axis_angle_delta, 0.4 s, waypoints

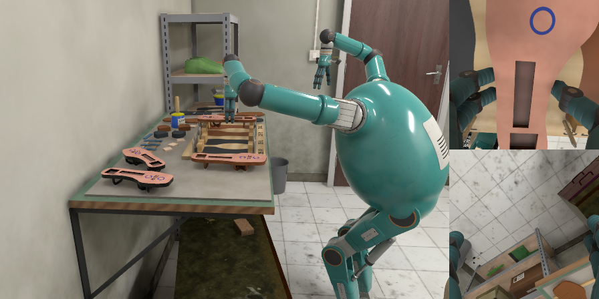R 372 -279 192, 0 0 -100, 0 100 0, 126, tips 0 -75 146, 12 74 147, -12 74 147. L 556 265 99, 3 1 -100, 57 -82 1, 54, tips 0 36 145, 12 -35 147, -12 -35 146. Base. Camera -352 1449 466, 59 -74 -33, -79 -62 -1

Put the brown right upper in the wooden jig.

right position: 0.0 0.0 0.0
left position: 0.0 -0.2 -1.8; rotation: -0.75 -0.15 -0.65 1.0; gripper: 3.9; thumb: 0.0 -3.3 -1.1; index: 0.0 2.7 -0.7; middle: 0.0 2.6 -0.7
base: 0.0 0.0 0.0
